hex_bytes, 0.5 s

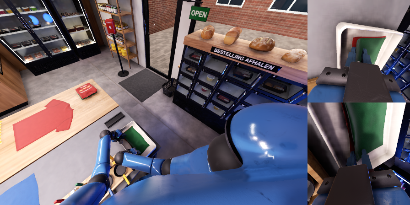R -132 909 217, 34 88 32, 64 -47 61, 20. L -272 909 362, 33 89 32, 64 -46 61, 20. Base. Camera 938, 0 77 64, 100 0 0

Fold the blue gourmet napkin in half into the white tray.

80281E6B983D7F97DDC947F481B6B882A7FA7FFC98800800800
